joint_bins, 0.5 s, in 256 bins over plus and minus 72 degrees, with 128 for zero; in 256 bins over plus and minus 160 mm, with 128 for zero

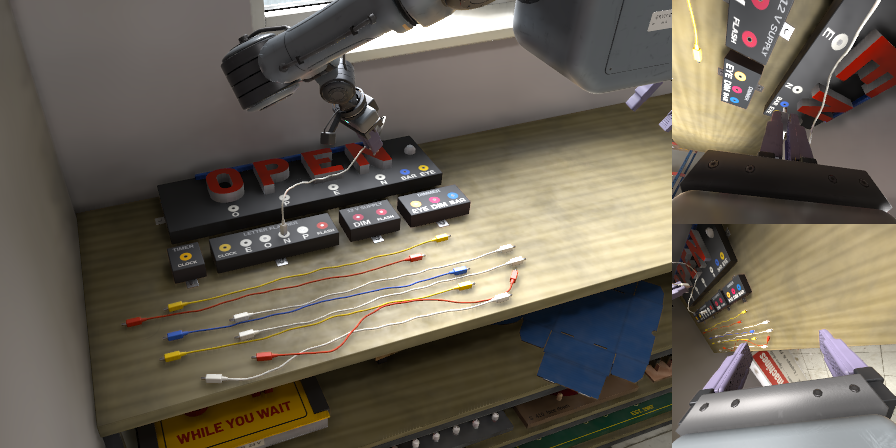R joints -53 50 34 132 -73 -5 -70, 209 -319 240, 13 51 -85, -18 -83 -53, 94. L joints 38 48 -65 92 -49 -12 40, 464 181 131, 17 -46 -87, 95 32 1, 11. Torso joints 627. Base. Camera -694 686 897, 74 -27 -62, -34 -94 0

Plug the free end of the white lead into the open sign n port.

128 128 128 128 128 128 128 255 122 106 127 80 149 163 102 0 128 128 128 128
